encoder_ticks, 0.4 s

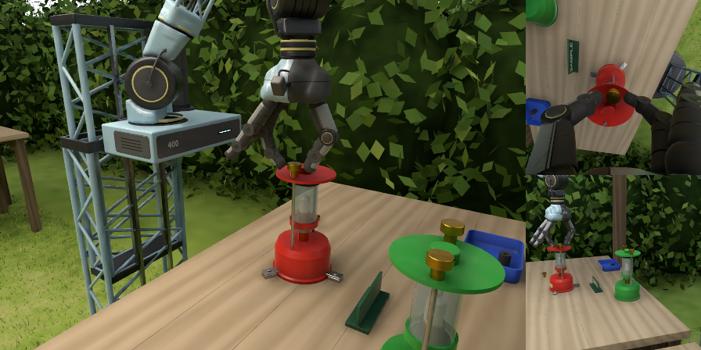R joints -38 26 -62 122 31 50 129, 561 -117 248, 0 1 -100, -99 -15 0, 36, tips 0 -31 176, 30 116 164, 0 29 178, -30 120 161. Torso joints 569. Camera 876 -686 426, -53 79 -31, 83 56 0
1615,2347,1342,3436,2404,2615,3513,36,0,-31,176,30,116,164,0,29,178,-30,120,161,569

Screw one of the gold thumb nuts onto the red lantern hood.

1708,2288,1470,3431,2306,2589,3098,36,0,-30,176,30,124,157,0,29,178,-30,124,158,569
